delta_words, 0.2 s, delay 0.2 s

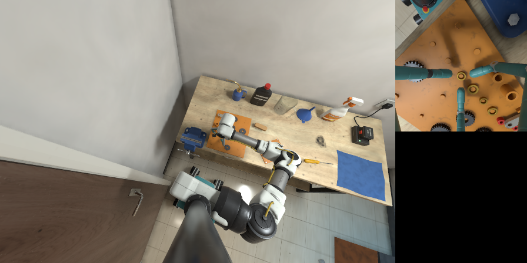R 170 1092 373, 0 100 0, -6 0 100, 36, tips 0 -24 167, 21 12 167, -21 12 167. Base. Camera 1096, 0 93 36, 100 0 0

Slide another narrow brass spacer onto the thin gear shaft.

R right 1 down 13 away 1 close 11t500506500i494497500m506497500
